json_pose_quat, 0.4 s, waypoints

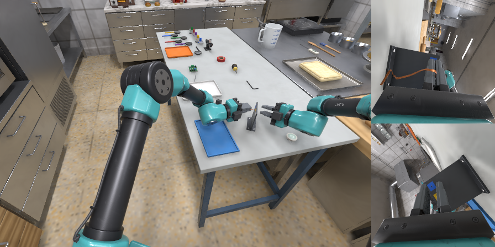R 759 -134 92, 55 79 -26, -43 0 -91, 16. L 759 -54 89, 58 -82 -1, 3 1 100, 0. Camera 48 24 625, 68 21 -70, 29 -96 0
{"right": {"position": [0.759, -0.134, 0.092], "rotation": [0.603, -0.704, 0.367, -0.076], "gripper": 0.016}, "left": {"position": [0.759, -0.054, 0.089], "rotation": [0.673, 0.675, 0.227, 0.202], "gripper": 0.000}}

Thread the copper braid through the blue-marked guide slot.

{"right": {"position": [0.772, -0.132, 0.097], "rotation": [0.537, -0.709, 0.457, 0.023]}, "left": {"position": [0.775, -0.053, 0.089], "rotation": [0.673, 0.674, 0.226, 0.202]}}
